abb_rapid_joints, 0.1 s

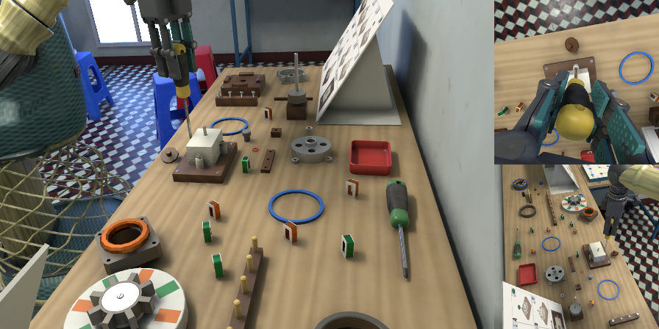R joints 130 -17 -79 110 54 -80 -39, 534 -574 206, 2 -1 -100, 73 69 1, 31. Torso joints 413. Camera 563 -1341 423, 10 86 -51, 98 -16 -8
MoveAbsJ [129.8,-17.5,-78.8,110.1,54.2,-79.5,-39.0], vmax, fine, tool0;
g_MoveTo 30.5;
Set_torso [412.5];

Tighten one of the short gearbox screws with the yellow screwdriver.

MoveAbsJ [129.0,-17.6,-79.4,110.2,54.8,-80.0,-37.1], vmax, fine, tool0;
g_MoveTo 21.3;
